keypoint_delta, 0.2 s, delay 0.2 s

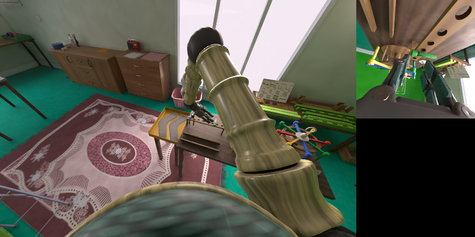R 255 694 665, 76 65 -7, 16 -9 98, 37. Base. Head -8 46. Camera 871, 0 72 69, 100 0 0

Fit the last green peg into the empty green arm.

R491522400547449602488452596 B500500500 E501500
